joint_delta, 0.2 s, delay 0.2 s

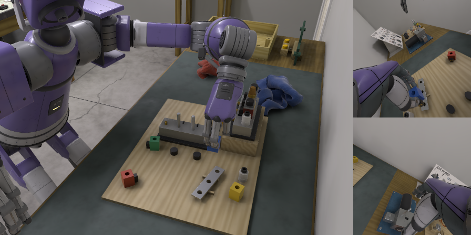R joints 35 93 38 117 94 -92 29, 417 -375 248, 0 0 -100, 100 0 0, 96, tips 15 -12 123, 21 106 124, 4 106 125, -13 107 122. L joints 118 38 -68 93 100 -74 -23, 545 56 125, 1 0 -100, -24 97 0, 21, tips 15 -29 124, 23 -65 125, 6 -65 125, -10 -42 56. Torso joints 325. Base. Camera 790 -486 603, -44 68 -58, 84 55 0

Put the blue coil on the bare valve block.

R500501500500500500500500 L489643556617562457504485t501487497i499507498m500507498r500501500 B500500500
